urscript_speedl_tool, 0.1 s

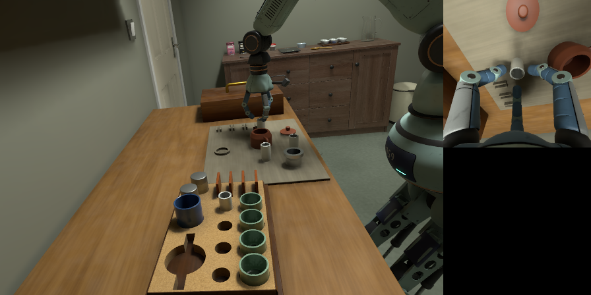R 101 360 1039, -1 100 0, -70 -1 -71, 43, tips 0 -29 147, 25 15 147, -26 15 147. Base. Camera 437, -4 41 91, 99 11 0

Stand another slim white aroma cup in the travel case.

speedl(in_tool([0.001, 0.000, 0.053, 0.00, 0.00, 0.00]), a=5)
rq_move(192)
set_thumb([0.000, 0.061, 0.000])
set_index([-0.051, -0.029, 0.002])
set_middle([0.049, -0.025, 0.001])
set_base([0.000, 0.000, 0.00])
